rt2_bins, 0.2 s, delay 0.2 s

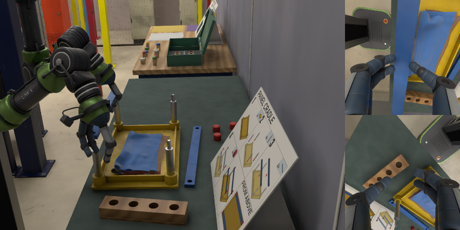R 414 -287 189, 0 0 -100, -77 64 0, 41, tips 0 -30 145, 12 29 147, -12 29 146. L 361 18 182, 0 0 -100, 100 3 0, 24, tips 0 21 144, 12 -21 146, -12 -21 146. Base. Camera 671 -1145 668, -7 91 -40, 100 6 -4

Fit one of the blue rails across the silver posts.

0 128 128 128 128 128 128 170 128 128 128 128 128 128 128 128 128 128 128 126 131 129 128 236 128 128 128 128 128 128 128 128 128 128 128 128
